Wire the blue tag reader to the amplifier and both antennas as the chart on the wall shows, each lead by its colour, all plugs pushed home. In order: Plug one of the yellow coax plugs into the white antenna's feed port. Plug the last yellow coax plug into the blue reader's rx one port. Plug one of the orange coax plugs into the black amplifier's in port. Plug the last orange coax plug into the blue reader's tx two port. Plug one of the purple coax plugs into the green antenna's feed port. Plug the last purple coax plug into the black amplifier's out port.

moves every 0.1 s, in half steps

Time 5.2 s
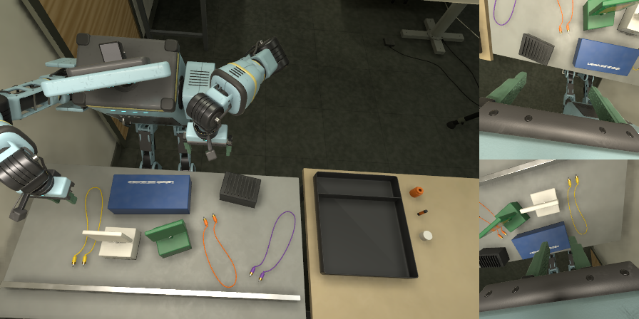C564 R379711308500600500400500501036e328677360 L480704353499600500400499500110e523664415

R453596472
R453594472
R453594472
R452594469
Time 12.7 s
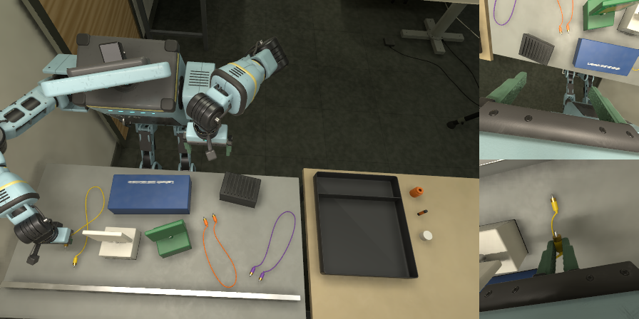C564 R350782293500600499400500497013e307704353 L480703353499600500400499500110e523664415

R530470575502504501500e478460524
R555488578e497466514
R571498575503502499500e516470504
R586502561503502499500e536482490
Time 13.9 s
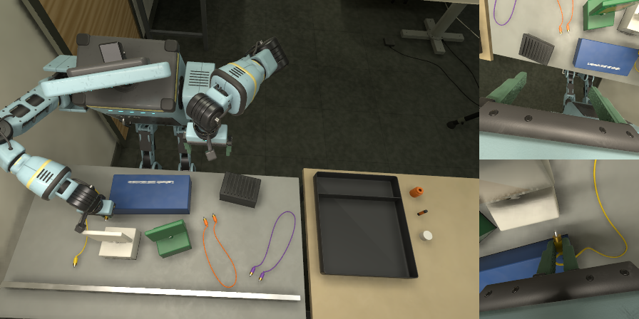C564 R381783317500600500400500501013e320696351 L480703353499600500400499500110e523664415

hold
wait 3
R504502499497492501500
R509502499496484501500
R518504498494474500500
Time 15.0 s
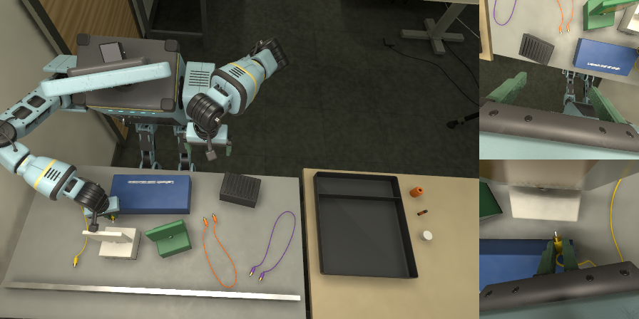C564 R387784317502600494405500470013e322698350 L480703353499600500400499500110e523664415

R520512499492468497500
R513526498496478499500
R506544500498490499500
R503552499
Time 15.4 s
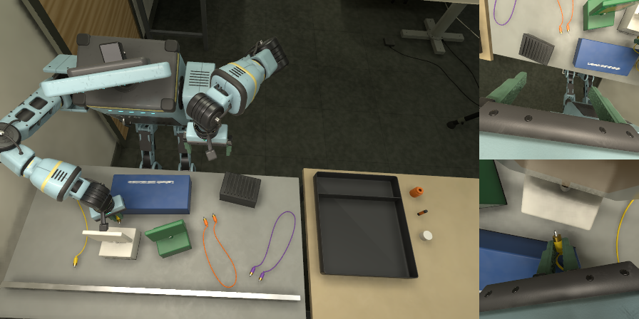C564 R390789316504600491411500454013e325701349 L480703353499600500400499500110e523664415

R502552501
R501544498500502500500
R501536498500508500500
R504520499498518499500
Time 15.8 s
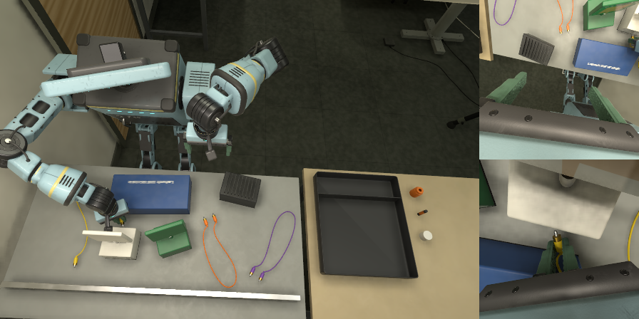C564 R391799316504600491410500456013e326707347 L480703353499600500400499500110e523664415

R506510500498528499500
R508502503500534500500
R508500507500536500500e520492499
R508500507500538500500e519486501
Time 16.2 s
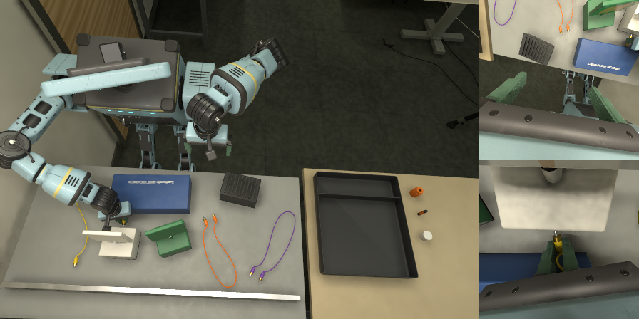C564 R392800317502599490402500479013e330706346 L480703353499600500400499500110e523664415

R509500505500536500500
R507500498500528500500
R503498491500518500500
R500500487
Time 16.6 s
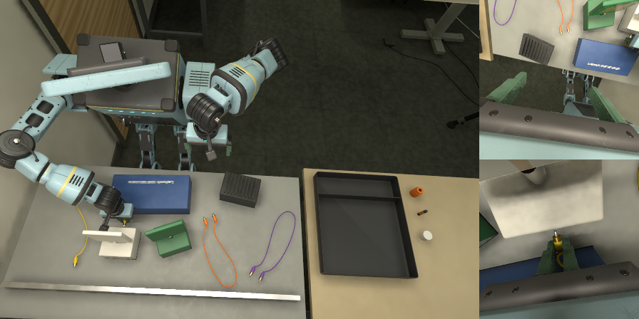C564 R394800317500599490400500500013e333705346 L480704353499600500400499500110e523664415

R501500485
R501500485
R500500483
R500500483
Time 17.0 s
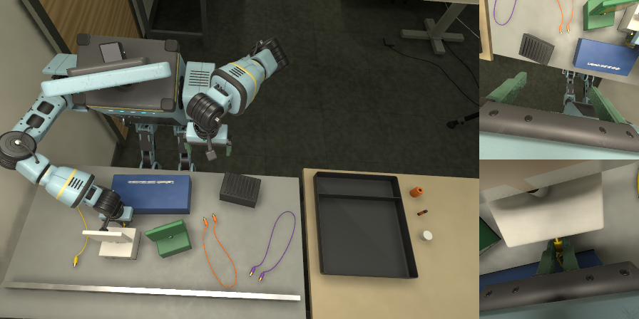C564 R394800314500600491400500500013e333706346 L480703354499600500400499500110e523664415

R501500481
R499500478
R499500478
hold
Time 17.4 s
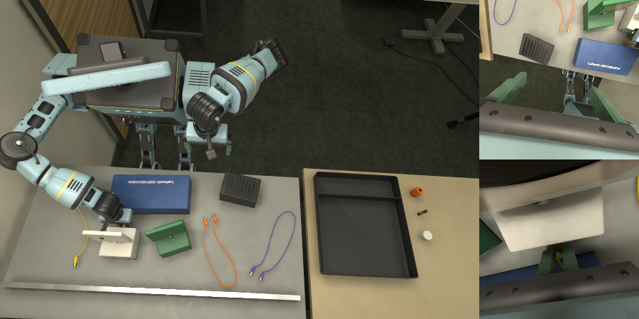C564 R394800312499600492400500500013e333707345 L480703354499600500400499500110e523664415

hold
R500502489
R499502496
R501502498
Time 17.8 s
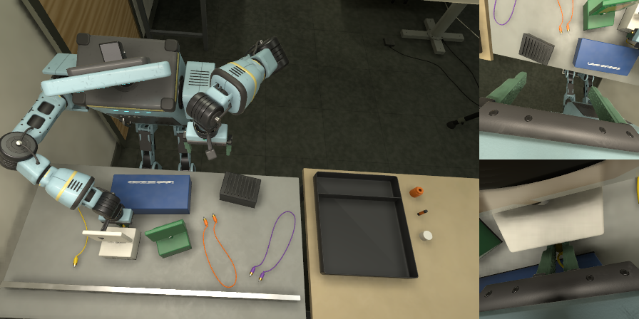C564 R394800312500600491400500500013e333707345 L480703354499600500400499500110e523664415

R499500502
hold
hold
hold
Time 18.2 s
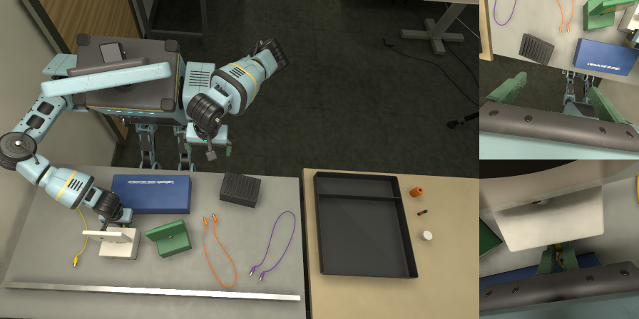C564 R394800312500599490400500500013e333707346 L480704353499600500400499500110e523664415

R499500502500500500514
hold
hold
R500500500
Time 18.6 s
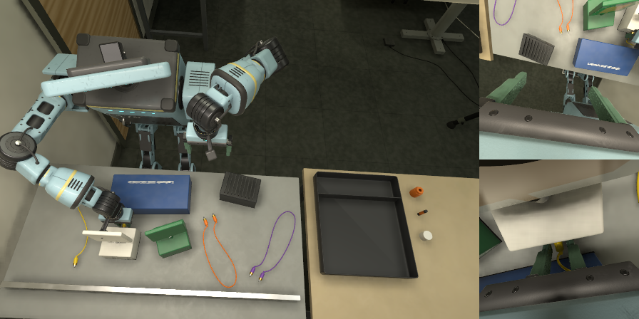C564 R393800313500600490400500500027e333707346 L480703353499600500400499500110e523664415

R500494500500500500509
R500482500
R498464499
R492446499e487464512 Le501500498
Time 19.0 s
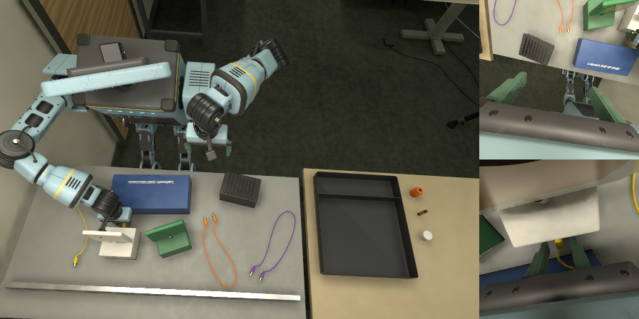C564 R393796313500600490400500500036e332705346 L480704353499600500400499500110e523664415

R475442499
R451452501
R425472500
R406488500
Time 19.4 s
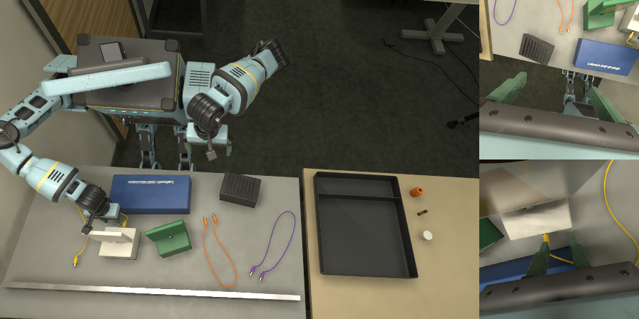C564 R383786313500599490400500500036e322698350 L480704353499600500400499500110e523664415

R399500497502502501500e419492530
R399500491502504501500e426504528
R407500474503506499500e430524523
R417502455504510499500e448536513
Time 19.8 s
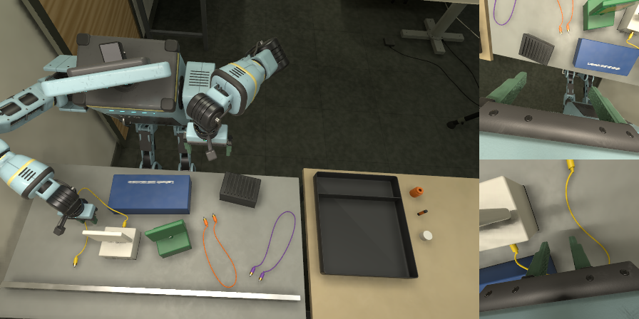C564 R362786310500600491400500503036e305700356 L480703354499600500400499500110e523664415

R427502437506514500500
R438506424506516500500
R455510413506518500500
R476518408506518500500
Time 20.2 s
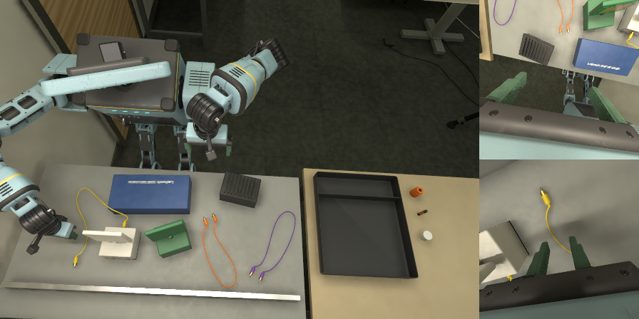C564 R348787295500600496401500515036e304707354 L480703353499600500400499500110e523664415

R494524411504516499500
R506528419503512499500
R510528438503510499500
R509524463
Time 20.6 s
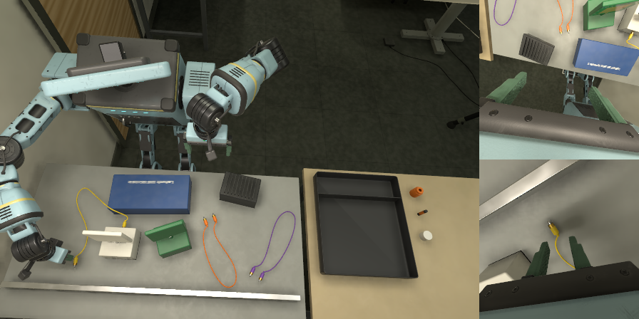C564 R348793278501600500403500524036e319718347 L480704353499600500400499500110e523664415

R504516482
hold
hold
R503500499
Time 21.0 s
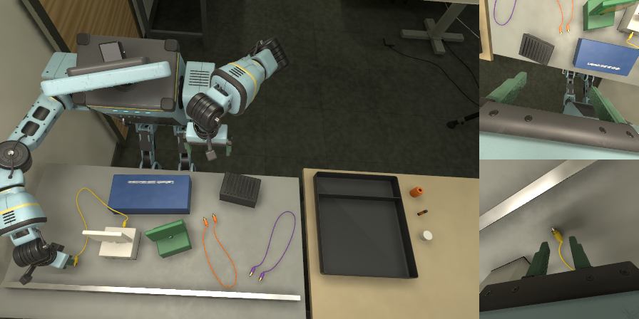C564 R348795276500600500403500525036e322721346 L480703353499600500400499500110e523664415

R501500498500502500500
hold
hold
R501506503500492500500
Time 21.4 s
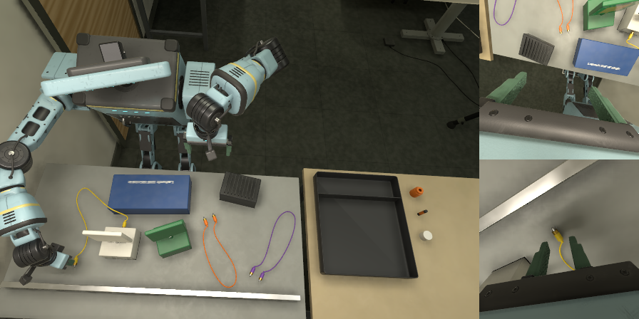C564 R349795276501600500403500525036e322721346 L480703353499600500400499500110e523664415

R503514503499482502500
R504524506499474502500
R506530507500468500500
R506534507500468500500
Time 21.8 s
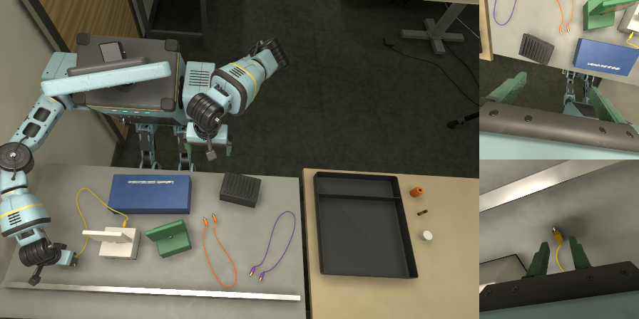C564 R350800277500600500400500505036e322723346 L480703353499600500400499500110e523664415

R504536506500472500500
R503538503500482500500
R500536500e510516497
R500526500
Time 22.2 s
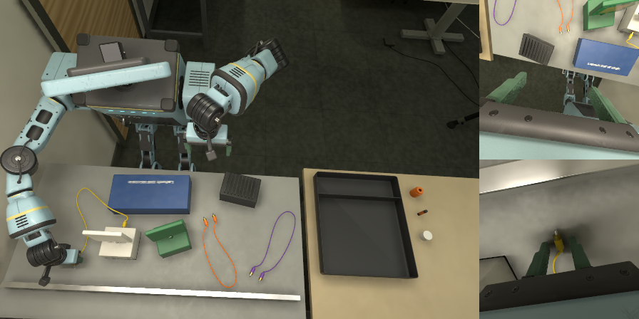C564 R350808278500600500400500494036e323727345 L480704353499600500400499500110e523664415

R500514500
hold
hold
R500500500500500500464
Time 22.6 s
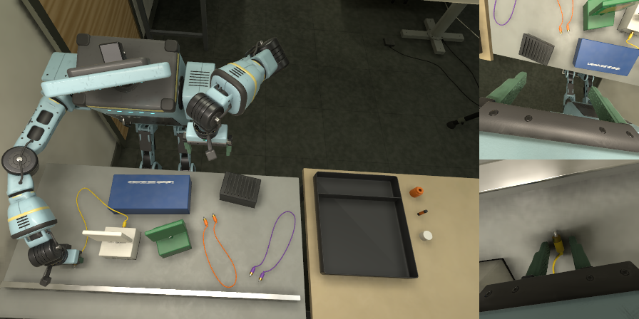C564 R350809278500600500400500494036e324728345 L480703353499600500400499500110e523664415

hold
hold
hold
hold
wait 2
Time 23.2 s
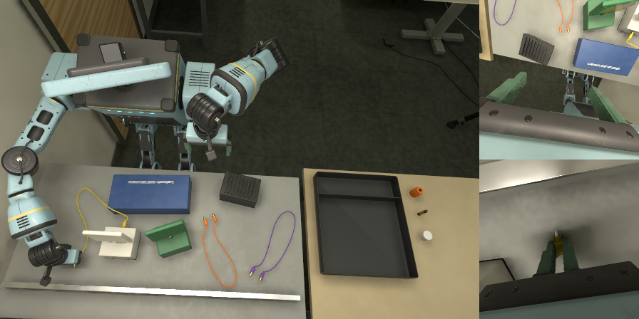C564 R350809278500600500400500494013e324728345 L480703353499600500400499500110e523664415

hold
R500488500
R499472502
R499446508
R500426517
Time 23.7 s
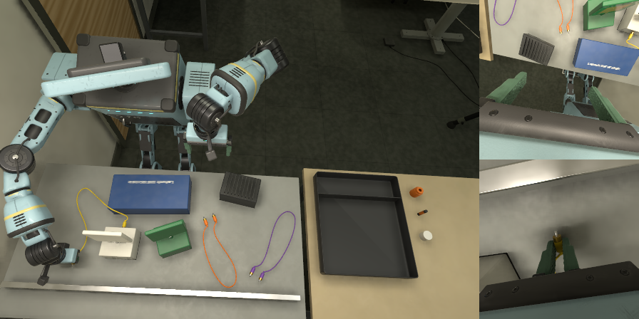C564 R350803278500600500400500494014e321724346 L480704353499600500400499500110e523664415

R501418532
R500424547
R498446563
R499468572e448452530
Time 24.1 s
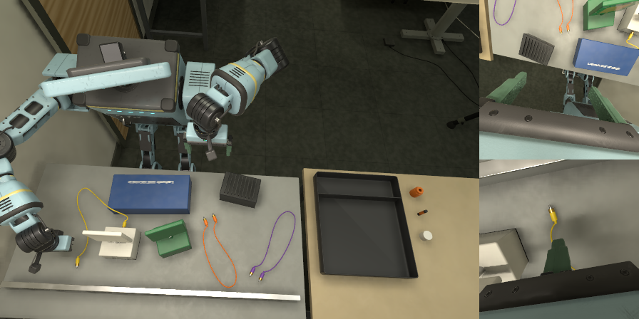C564 R350788288500600499400500494000e310711350 L480703353499600500400499500110e523664415

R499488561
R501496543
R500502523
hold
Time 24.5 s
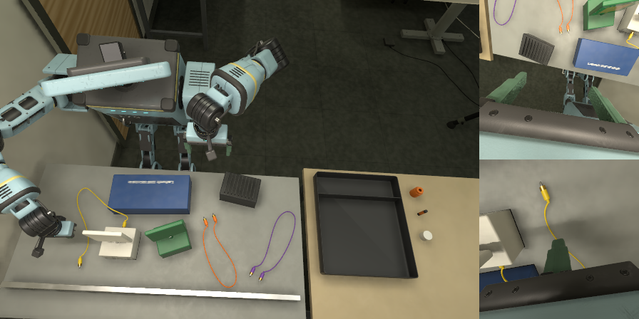C564 R350786298500600500400500494000e304707354 L480704353499600500400499500110e523664415

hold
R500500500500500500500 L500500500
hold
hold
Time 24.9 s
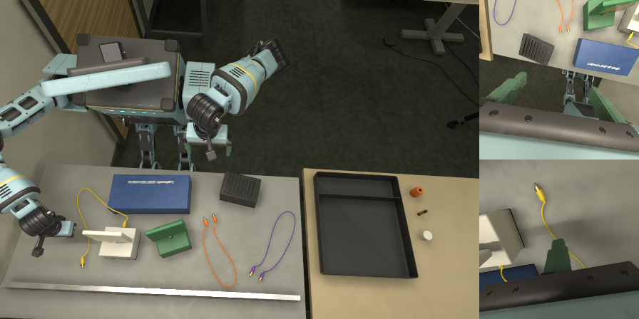C564 R350786298500600500400500494000e304707354 L480704353499600500400499500110e523664415

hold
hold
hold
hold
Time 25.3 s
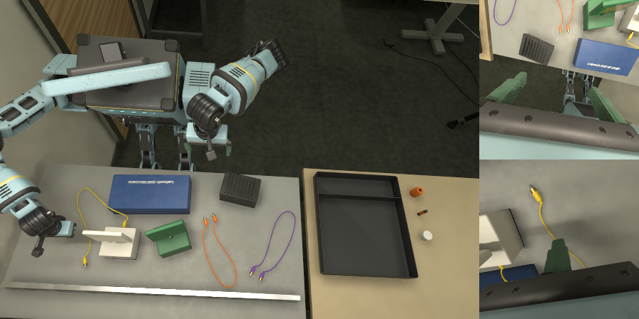C564 R350786298500600500400500494000e304707354 L480704353499600500400499500110e523664415

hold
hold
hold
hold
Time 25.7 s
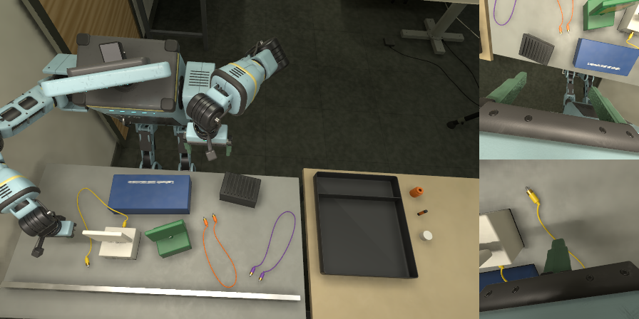C564 R350786298500600500400500494000e304707354 L480704353499600500400499500110e523664415

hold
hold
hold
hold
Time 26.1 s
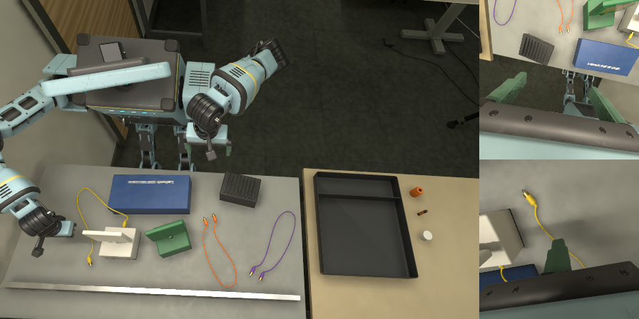C564 R350786298500600500400500494000e304707354 L480704353499600500400499500110e523664415

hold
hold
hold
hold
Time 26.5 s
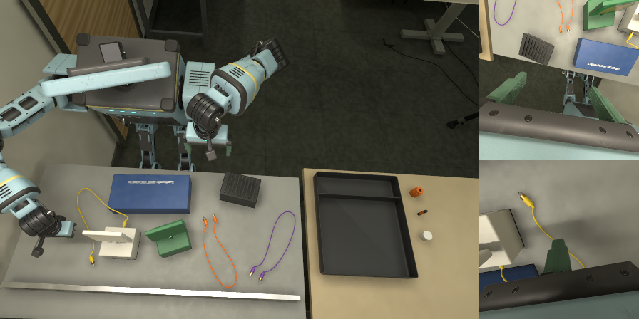C564 R350786298500600500400500494000e304707354 L480704353499600500400499500110e523664415

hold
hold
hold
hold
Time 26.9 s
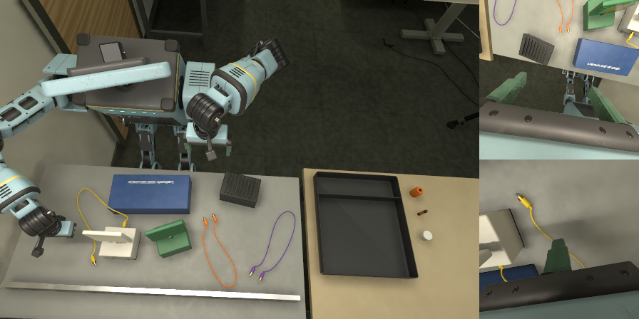C564 R350786298500600500400500494000e304707354 L480704353499600500400499500110e523664415

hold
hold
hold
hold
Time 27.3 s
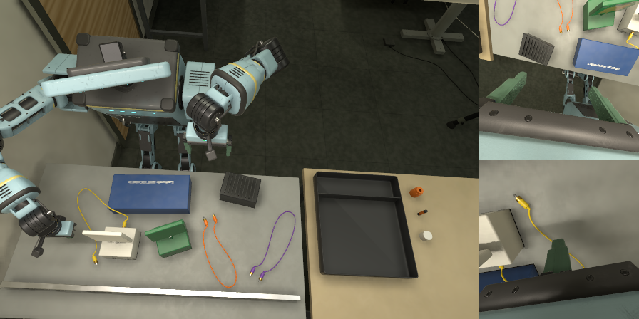C564 R350786298500600500400500494000e304707354 L480704353499600500400499500110e523664415

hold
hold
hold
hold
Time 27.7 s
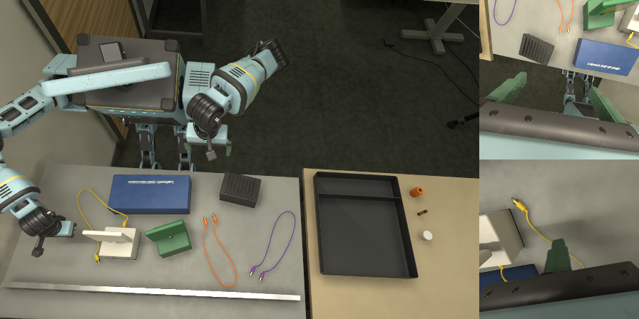C564 R350786298500600500400500494000e304707354 L480704353499600500400499500110e523664415

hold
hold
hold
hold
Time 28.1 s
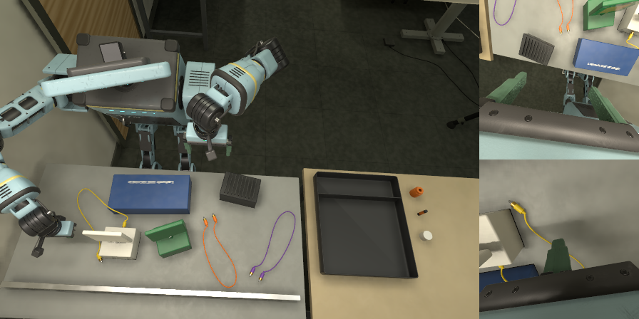C564 R350786298500600500400500494000e304707354 L480704353499600500400499500110e523664415

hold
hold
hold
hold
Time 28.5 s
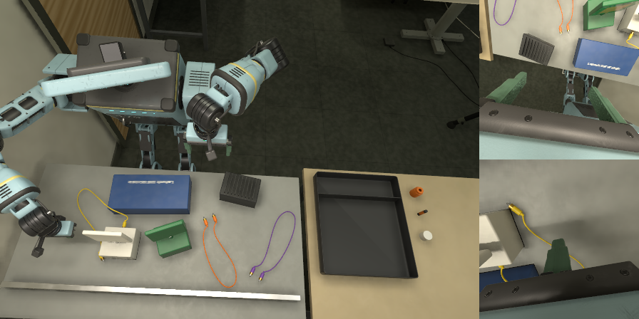C564 R350786298500600500400500494000e304707354 L480704353499600500400499500110e523664415

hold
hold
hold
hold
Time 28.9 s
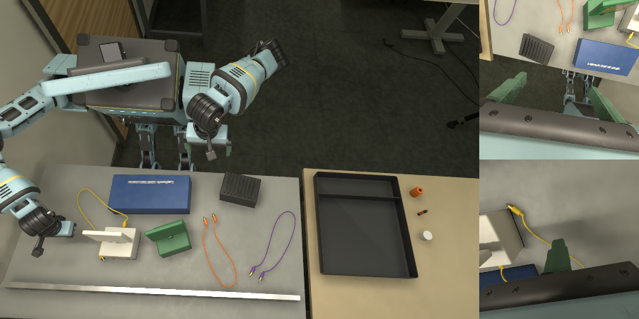C564 R350786298500600500400500494000e304707354 L480704353499600500400499500110e523664415

hold
R506508507500492500522
R512516515500484500500
R517526523500474500500
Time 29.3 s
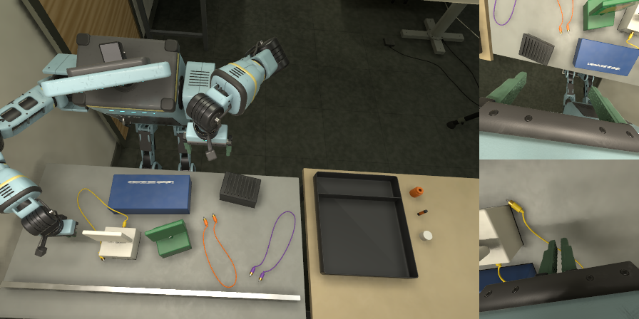C564 R351787299500600500401500489016e304707354 L480704353499600500400499500110e523664415

R521532529500466500500
R524536532500464500500
R525536530500464500500
R521538525500470500500
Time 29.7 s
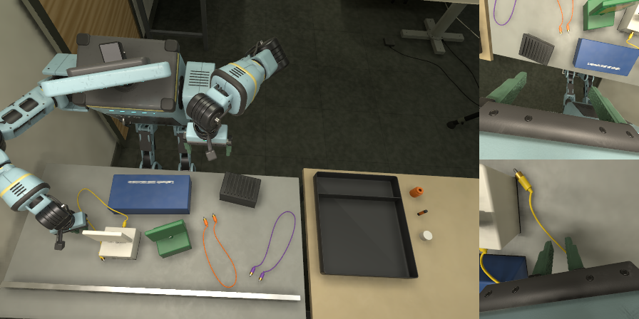C564 R356795305500600500407500463022e304710354 L480704353499600500400499500110e523664415

R517540517500476500500
R513542511501480498500e512516491
R510542508501486498500e512516491
R508532503500490500500e509518493
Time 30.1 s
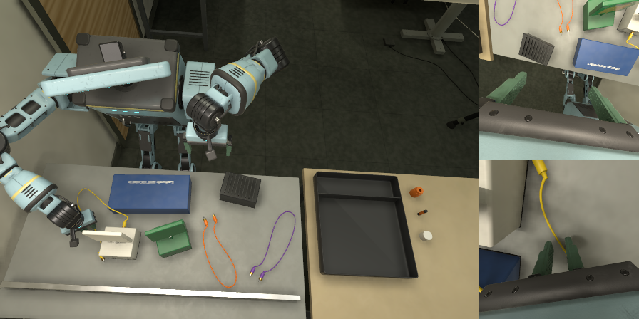C564 R359804308500600500414500450022e306714352 L480704353499600500400499500110e523664415

R505524504500492500500e507518494
R504510501
hold
hold
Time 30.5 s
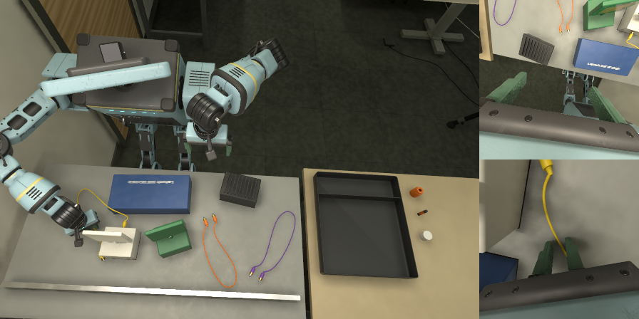C564 R360807309500600500415500447022e307716351 L480704353499600500400499500110e523664415

hold
R500502500
R500506500
R500512500
R500512500
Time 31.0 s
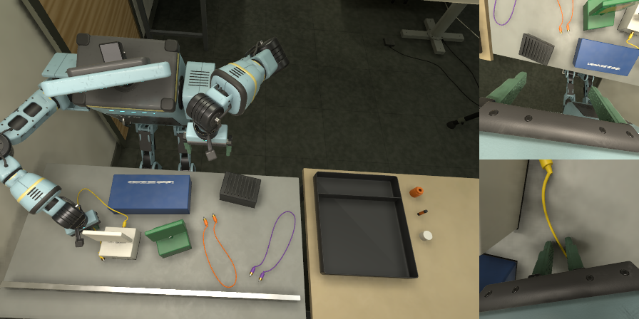C564 R360809309500600500415500447022e307717351 L480704353499600500400499500110e523664415

R500512500
R499510497
R499512497
R500500500
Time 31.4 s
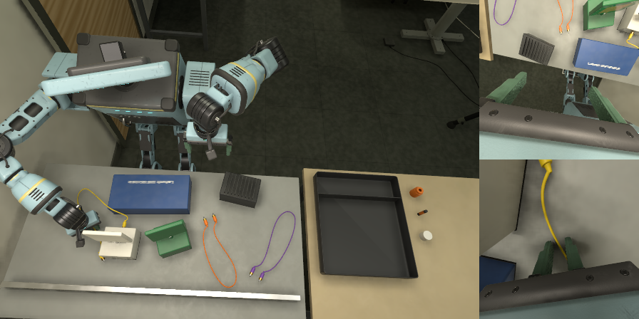C564 R360810309500600500415500447022e307718351 L480703354499600500400499500110e523664415

hold
hold
hold
hold
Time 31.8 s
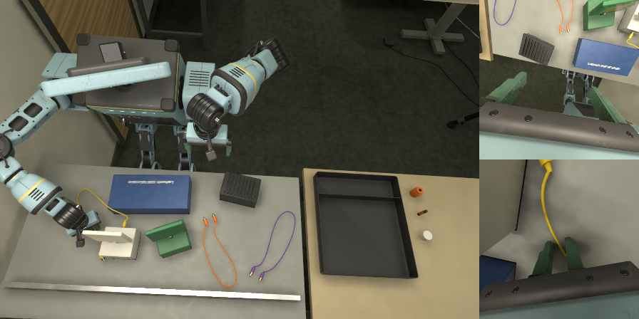C564 R360810309500600500415500447022e307718351 L480704353499600500400499500110e523664415

hold
R499500497
R499498497500500500478
hold
hold
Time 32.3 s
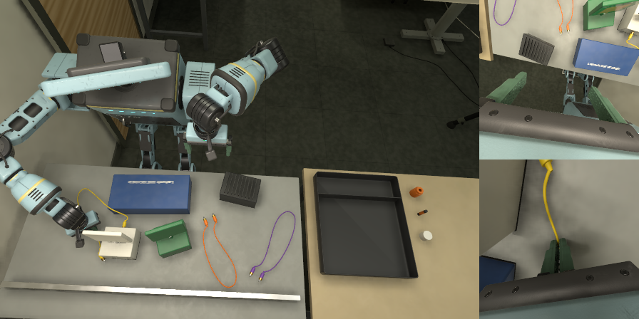C564 R360809308500600500415500447003e307718351 L480704353499600500400499500110e523664415

hold
hold
hold
R492496504500508500500
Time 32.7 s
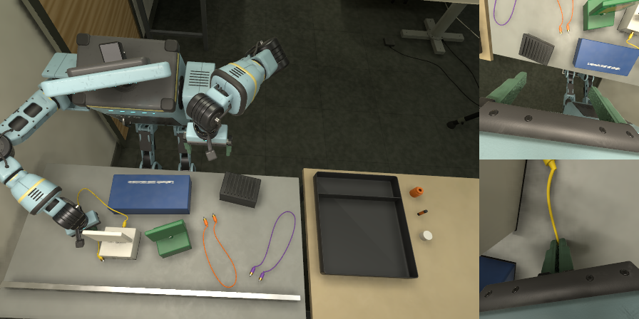C564 R360809309500600500415500447003e307718351 L480704353499600500400499500110e523664415

R480492508500516500500
R466488511500524500500
R456486516502532501500
R451488516502534501500
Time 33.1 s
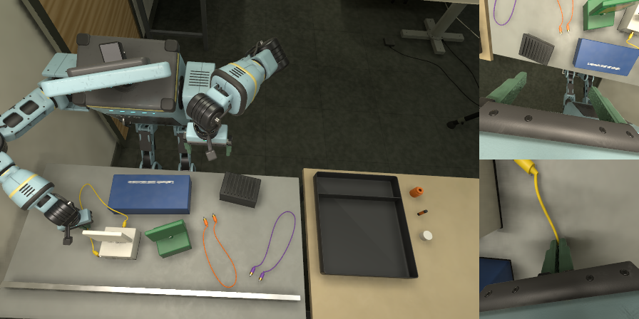C564 R352807311500600500406500465003e301716354 L480704353499600500400499500110e523664415

R451492518502536501500
R448496519500536500500e453510530
R450498520500534500500e455510530
R456502527500532500500e459506530
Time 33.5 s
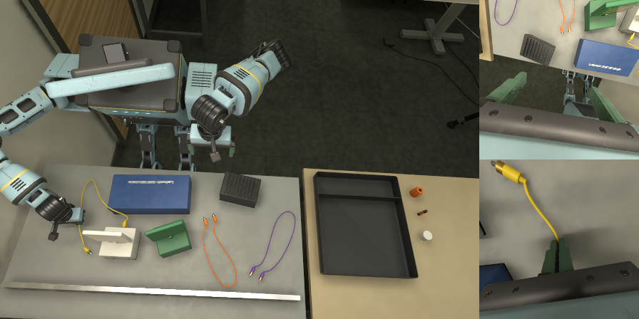C564 R345806314499600501401499488003e292716360 L483705353499600500400499500110e523664416

R507496494499490497500e512500491 L483494505 B500499499
L480492508 B500499500
R505496491499488497500
hold
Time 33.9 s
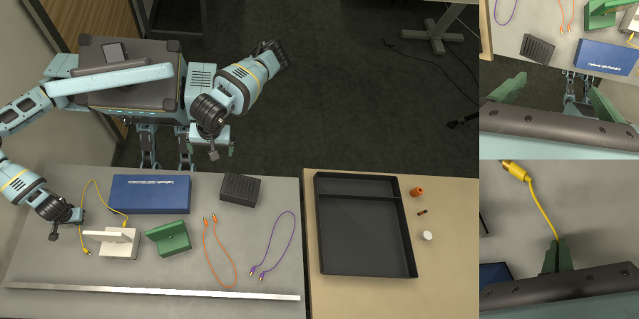C564 R346805313500600500402500482003e293716359 L481703354499600500400499500110e523664415

hold
R492504499500502500500e499492502
Re507480498
R496500499e500500500 B500500500
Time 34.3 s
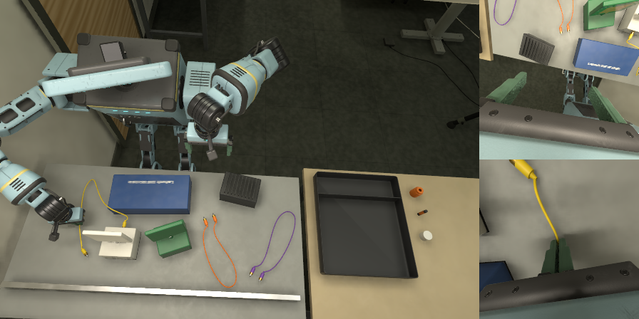C564 R346805314500600500402500482003e294715359 L480703354499600500400499500110e523664415

B500500500
R498504499
R503508497500510500500
R510514491503520499500
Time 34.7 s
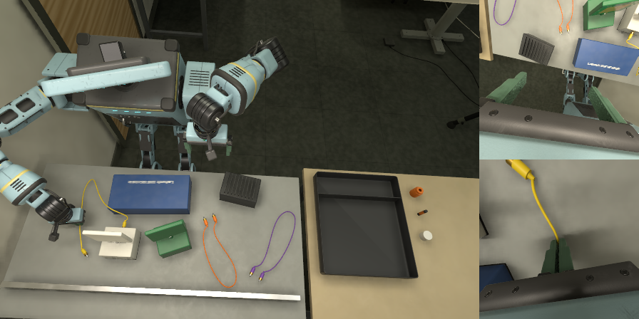C564 R346806313500600500401500487003e294715358 L480703354499600500400499500110e523664415

R513516488503526499500
R514514492500526500533
R508508496497518501500
R503504499500508500500
